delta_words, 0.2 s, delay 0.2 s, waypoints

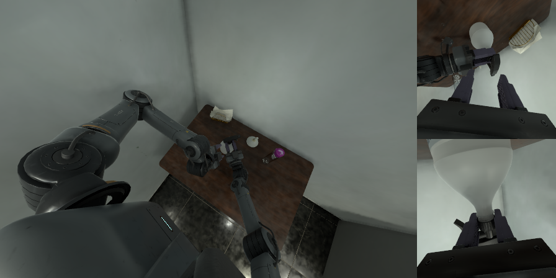R 127 804 294, -25 0 97, -97 1 -25, 32. L 56 681 198, 46 74 50, -21 -45 87, 47. Base. Camera 1732, 0 93 36, 100 0 0

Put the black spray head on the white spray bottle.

R down 4 near 1 tipaway 0 close 5 L right 1 up 1 B500500500
